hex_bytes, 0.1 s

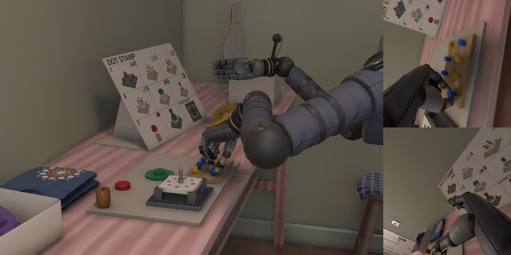R 130 302 1879, -53 -6 -85, -85 3 53, 96, tips 15 -12 123, 21 106 124, 4 106 125, -13 107 122, -28 104 102. L 57 513 1466, -31 93 -21, 56 0 -83, 3, tips 15 -33 125, 16 -59 126, 6 -44 74, -10 -40 66, -21 -39 59. Base. Camera 562, 0 26 96, 100 0 0

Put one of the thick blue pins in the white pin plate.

8008008008008008000008008008008008008008008008008008008008008008007EB7FF7CA800800800FF58007F27FF800800800800800800800800800800800800800800800
